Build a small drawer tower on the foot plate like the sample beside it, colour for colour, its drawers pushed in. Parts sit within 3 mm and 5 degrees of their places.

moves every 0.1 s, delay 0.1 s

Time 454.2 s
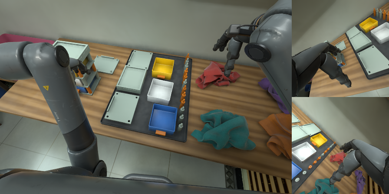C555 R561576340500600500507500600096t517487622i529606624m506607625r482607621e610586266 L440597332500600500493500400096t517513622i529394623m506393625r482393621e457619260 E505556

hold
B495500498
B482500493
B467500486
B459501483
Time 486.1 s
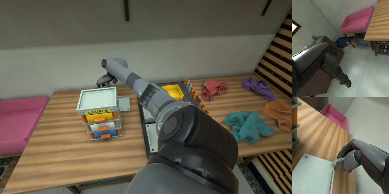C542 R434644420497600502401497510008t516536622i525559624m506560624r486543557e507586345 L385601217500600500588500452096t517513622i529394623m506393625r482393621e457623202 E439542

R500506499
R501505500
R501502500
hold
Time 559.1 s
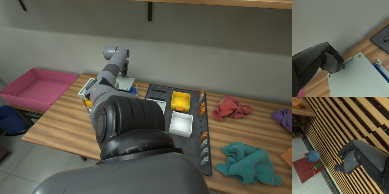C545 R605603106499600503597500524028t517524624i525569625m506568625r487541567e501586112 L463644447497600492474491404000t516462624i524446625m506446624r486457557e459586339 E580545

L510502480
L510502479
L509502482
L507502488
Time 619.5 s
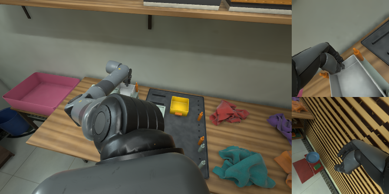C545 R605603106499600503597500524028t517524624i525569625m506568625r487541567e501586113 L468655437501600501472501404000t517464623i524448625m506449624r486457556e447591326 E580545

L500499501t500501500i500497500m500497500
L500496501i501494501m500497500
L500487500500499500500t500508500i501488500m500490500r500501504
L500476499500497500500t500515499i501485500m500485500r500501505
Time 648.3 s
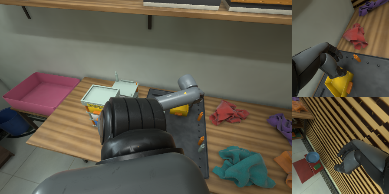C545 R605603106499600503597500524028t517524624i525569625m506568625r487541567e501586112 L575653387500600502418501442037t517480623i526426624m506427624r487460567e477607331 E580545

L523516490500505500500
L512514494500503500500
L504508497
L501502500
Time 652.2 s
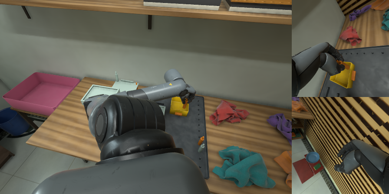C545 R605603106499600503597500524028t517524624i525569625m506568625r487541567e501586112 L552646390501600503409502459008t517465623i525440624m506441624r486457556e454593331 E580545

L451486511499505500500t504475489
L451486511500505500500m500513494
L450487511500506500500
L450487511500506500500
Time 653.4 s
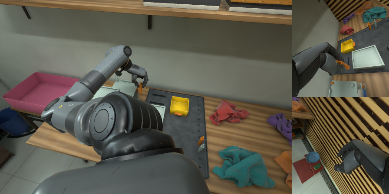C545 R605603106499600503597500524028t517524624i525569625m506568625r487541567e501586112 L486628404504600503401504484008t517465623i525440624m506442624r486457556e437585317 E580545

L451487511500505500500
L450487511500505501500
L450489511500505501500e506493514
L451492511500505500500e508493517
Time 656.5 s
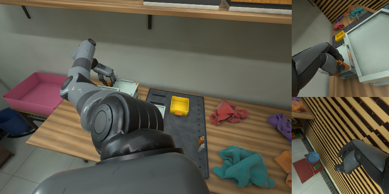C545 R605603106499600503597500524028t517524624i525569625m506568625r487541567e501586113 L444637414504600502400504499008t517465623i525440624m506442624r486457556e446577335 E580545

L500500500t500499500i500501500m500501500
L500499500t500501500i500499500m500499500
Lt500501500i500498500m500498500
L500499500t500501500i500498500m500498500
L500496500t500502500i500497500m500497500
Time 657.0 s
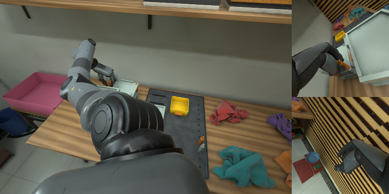C545 R605603106499600503597500524028t517524624i525569625m506568625r487541567e501586112 L444636414504600502400504500013t517468623i525438625m506440624r486457556e446577335 E580545

L500487500t500509500i501491500m500490500r500501504
L500478499t500512500i501488500m500487500r500501505
L502471499500501500500i501491500m500490500r500501505
L506470498500502499500r500501505
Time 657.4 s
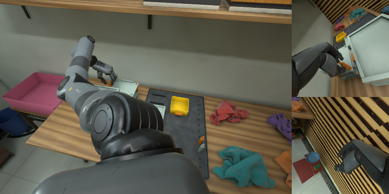C545 R605603106499600503597500524028t517524624i525569625m506568625r487541567e501586112 L444630413504600502400504500032t517477623i526428625m506429625r487458560e443575333 E580545

L516477494500503500500r500501505
L526485490500504500500r500501504
L537494487500505500500r500501503
L545502484499506500500e495513485
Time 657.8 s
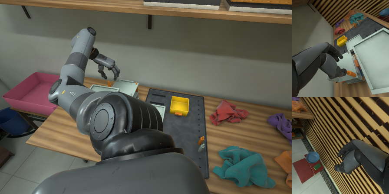C545 R605603106499600503597500524028t517524624i525569625m506568625r487541567e501586112 L453621411504600502400504505038t517480623i526426625m506426624r487459566e439578327 E580545

L549508483499506500500
L549511483500507500500
L549512483500507499500
L548513483500507500500
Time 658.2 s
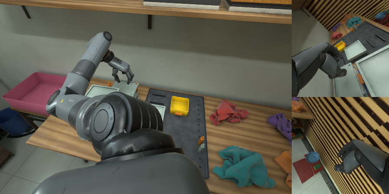C545 R605603106499600503597500524028t517524624i525569625m506568625r487541567e501586112 L474624403503600502401503515038t517480623i526426625m506426624r487460567e439584322 E580545

L548513482500507500500
L547513481500508500500
L547513479500508500500
L546513478499508500500
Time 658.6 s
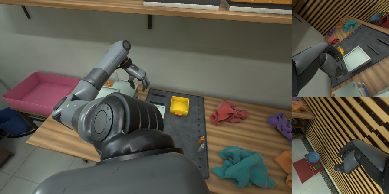C545 R605603106499600503597500524028t517524624i525569625m506568625r487541567e501586112 L495630395503600502403502526038t517480623i526426625m506426624r487460567e442590321 E580545

L545513476499508500500
L544513475500508500500
L543513473500508500500e507507501
L542512472500508500500
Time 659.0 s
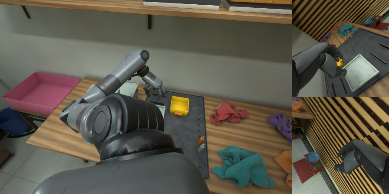C545 R605603106499600503597500524028t517524624i525569625m506568625r487541567e501586112 L515636384502600501407502537038t517480623i526426625m506426624r487460567e446594322 E580545

L541512471500508500500
L541513469500507500500
L539513467500507499500
L538513466500508499500
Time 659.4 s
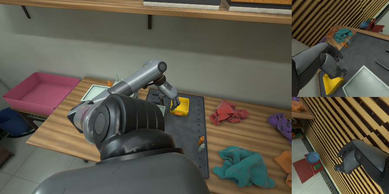C545 R605603106499600503597500524028t517524624i525569625m506568625r487541567e501586112 L533641371502600501412501548038t517480623i526426625m506426624r487460567e451597323 E580545

L537512465500508500500
L536512464500507500500
L536513463500507500500
L536513464500507500500
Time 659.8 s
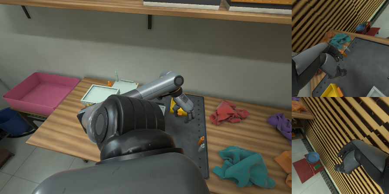C545 R605603106499600503597500524028t517524624i525569625m506568625r487541567e501586112 L549647355502600500418501558038t517480623i526426625m506426624r487460567e457601325 E580545

L536512464500507500500
L535513464500506500500
L531514467501505500500
L527516473501505499500
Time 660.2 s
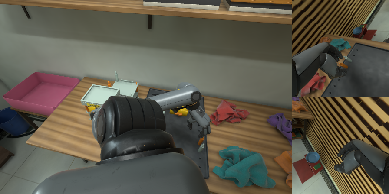C545 R605603106499600503597500524028t517524624i525569625m506568625r487541567e501586112 L565653339501600501425500566038t517480623i526426625m506426624r487460567e467606327 E580545

L517516482500504499500
L509514491
L503508497
L500503499500500500500
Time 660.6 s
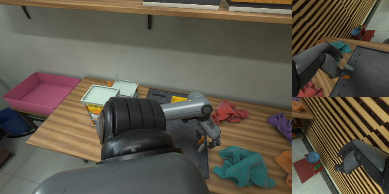C545 R605603106499600503597500524028t517524624i525569625m506568625r487541567e501586112 L572659333502600501428500569038t517480623i526426625m506426624r487460567e471608326 E580545

hold
hold
hold
L500511500t500495500i499505500m500505500
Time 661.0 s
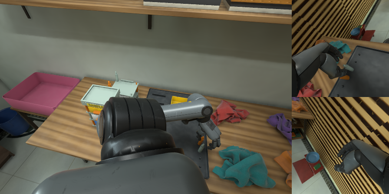C545 R605603106499600503597500524028t517524624i525569625m506568625r487541567e501586112 L572659333502600501428500569038t517480623i526426625m506426624r487460567e471608326 E580545

L499522500t500490500i499511500m500511500
L499524500t500489500i499512500m500512500
L500520500t500490500i499512500m500512500
L500513500t500491500i499505500m500505500
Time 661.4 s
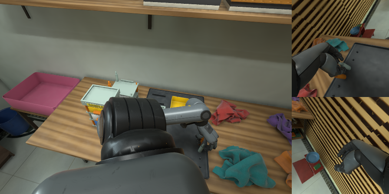C545 R605603106499600503597500524028t517524624i525569625m506568625r487541567e501586112 L572669333501600501428500569015t517470623i525438625m506438625r487460567e472610325 E580545

L500507500t500498501i500503500
Lt501491497i500505498m500505497r500500499
Lt503479491i499512495m500511494r500500497
Lt504472486i499515493m500514492
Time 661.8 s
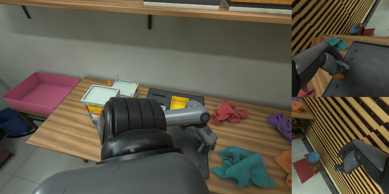C545 R605603106499600503597500524028t517524624i525569625m506568625r487541567e501586112 L572670333502600501428500569009t517467623i525441624m506441624r487460566e472610324 E580545

Lt504472487i499515494r500500497
L500496500i499515494r500500497
L499493500r500500497
L499491500r500500497
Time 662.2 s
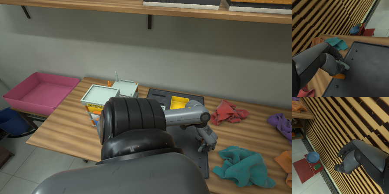C545 R605603106499600503597500524028t517524624i525569625m506568625r487541567e501586112 L572669332502600501428500569008t517466622i525441624m506441623r487460562e472610325 E580545

L500490500r500500497
hold
L500498500r500499497
hold
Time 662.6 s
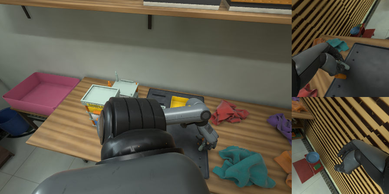C545 R605603106499600503597500524028t517524624i525569625m506568625r487541567e501586112 L572667332502600501428500569008t517465622i525441624m506441623r487460559e472609325 E580545

hold
Lt503474488r500499499
hold
hold
L497491502500499500500
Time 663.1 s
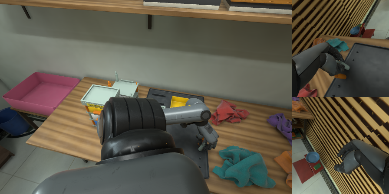C545 R605603106499600503597500524028t517524624i525569625m506568625r487541567e501586112 L572666333502600501428500569008t517465622i525441624m506441623r487458557e472609325 E580545

L493481505500497500500e491497498
L482478512499495500500
L471480518499493500500
L462483524500492500500
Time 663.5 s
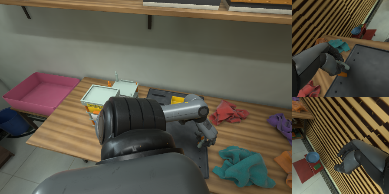C545 R605603106499600503597500524028t517524624i525569625m506568625r487541567e501586113 L566659336502600501424501565008t517465622i525441624m506441623r487458557e464606324 E580545

L458485528500490500500
L457487529500489500500
L457488529500489500500
L458488529499489500500
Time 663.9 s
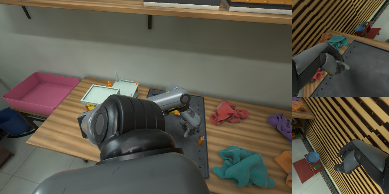C545 R605603106499600503597500524028t517524624i525569625m506568625r487541567e501586112 L548653348502600501415501552008t517465622i525441624m506441623r487458557e450600318 E580545

L458488530499489500500
L459488532500488500500
L460488534500488500500
L462487535500488500500
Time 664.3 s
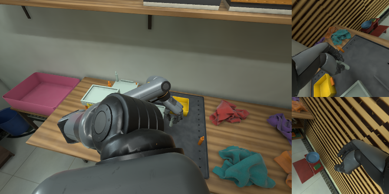C545 R605603106499600503597500524028t517524624i525569625m506568625r487541567e501586112 L529647362503600501407502536008t517465622i525441624m506441623r487458557e442596313 E580545

L464487536500488500500
L466488538500487500500
L467488540500488500500
L469487542500488500500
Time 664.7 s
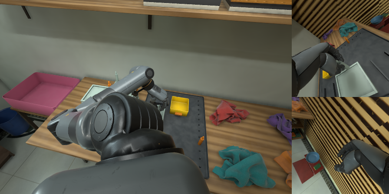C545 R605603106499600503597500524028t517524624i525569625m506568625r487541567e501586113 L514642378503600501402503518008t517465622i525441624m506441623r487458557e439593313 E580545

L471487543500488500500
L473487544500488500500
L475488544501488500500
L476488545501489500500
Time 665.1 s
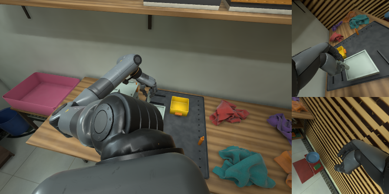C545 R605603106499600503597500524028t517524624i525569625m506568625r487541567e501586112 L501636397504600501400504500008t517465622i525441624m506441623r487458557e441590320 E580545

L477487546501489500500
L477487547501489499500
L477489546500490500500
L480493541500491500500
